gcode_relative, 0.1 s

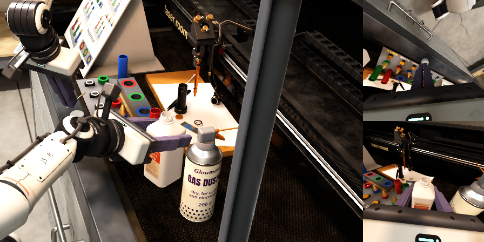R 569 63 106, 64 67 -37, 72 -69 0, 60. L 335 178 87, 17 38 -91, -93 37 -1, 4. Base. Camera 559 -793 726, 2 82 -57, 100 3 8

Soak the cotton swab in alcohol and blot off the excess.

T1 G91 G1 X0.0 Y0.0 Z0.0 A0.0 B0.0 C0.0 S48.0
T2 G91 G1 X-0.1 Y-0.2 Z-7.6 A0.0 B0.0 C0.0 S0.2
